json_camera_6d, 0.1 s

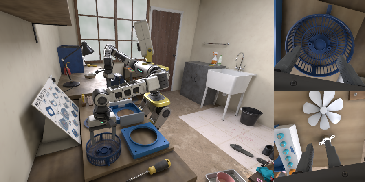R -229 -31 1068, -3 93 36, -52 -32 79, 26. L -152 219 592, -4 93 36, -91 12 -39, 80. Base. Camera 514, 3 -93 -36
{"right": {"position": [-0.229, -0.031, 1.068], "rotation": [-0.855, 0.166, -0.491, -0.518, -0.322, 0.793], "gripper": 0.026}, "left": {"position": [-0.152, 0.219, 0.592], "rotation": [0.404, 0.346, -0.847, -0.914, 0.117, -0.389], "gripper": 0.080}, "base": [0.000, 0.000, 0.000]}

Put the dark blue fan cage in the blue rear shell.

{"right": {"position": [-0.229, -0.031, 1.068], "rotation": [-0.855, 0.167, -0.490, -0.518, -0.321, 0.793], "gripper": 0.026}, "left": {"position": [-0.152, 0.229, 0.596], "rotation": [0.403, 0.346, -0.847, -0.914, 0.116, -0.388], "gripper": 0.080}, "base": [0.000, 0.000, 0.000]}
